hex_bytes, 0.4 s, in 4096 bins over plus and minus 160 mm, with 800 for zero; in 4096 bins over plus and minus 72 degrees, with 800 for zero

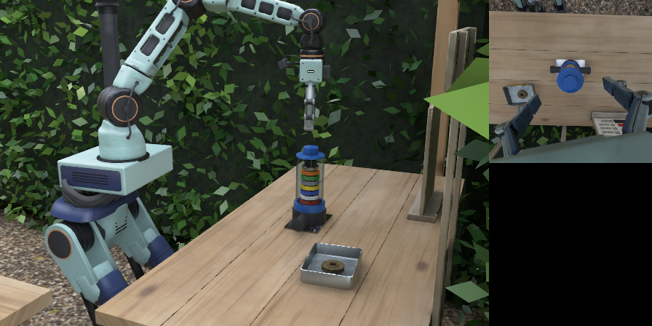R 182 289 1458, 0 100 0, 15 0 99, 133. Base. Camera 1344, 0 26 96, 100 1 0

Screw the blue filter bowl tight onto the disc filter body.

8FD83C542800800800000800800800
